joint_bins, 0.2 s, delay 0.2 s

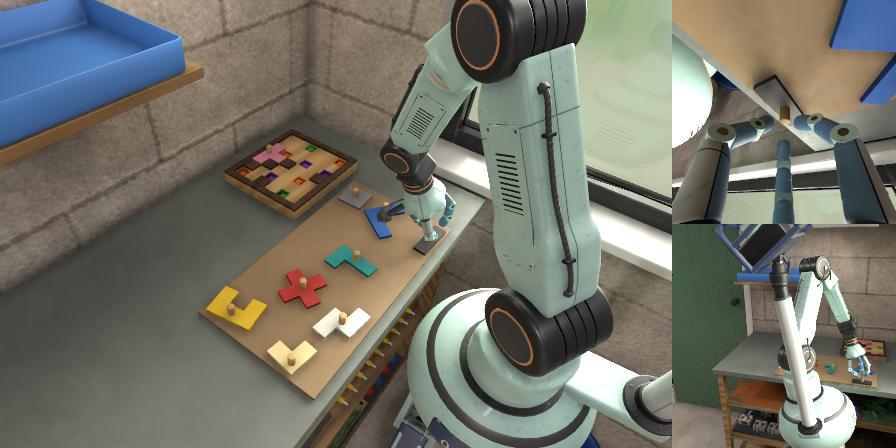R joints 123 27 132 -32 33 62, -317 -235 58, -34 27 -90, -89 -41 22, 27, tips 0 -22 147, 19 11 146, -19 11 146. Torso joints 196. Base. Camera 430 -88 737, -64 -33 -69, -51 86 7

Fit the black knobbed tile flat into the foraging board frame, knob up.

126 131 129 122 125 137 26 128 131 128 126 127 128 130 127 128 128 128 128 128
